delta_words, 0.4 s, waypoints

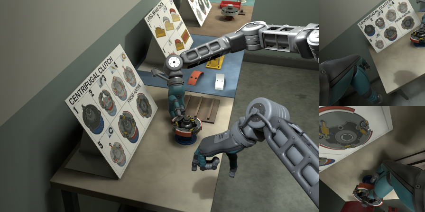R 73 749 1070, 16 8 -98, -1 100 8, 14, tips 15 26 124, 15 67 125, 7 44 74, -10 40 66. L 142 643 686, 0 100 0, 97 0 -24, 56, tips 15 2 124, 15 -95 126, 6 -43 74, -10 -40 66. Base. Camera 802, 0 55 84, 100 -1 0

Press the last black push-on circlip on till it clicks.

R away 3 close 2t500501500i500500500m500500500r500500500 L right 0 open 1t500500500m500500500r500500500 B500500500
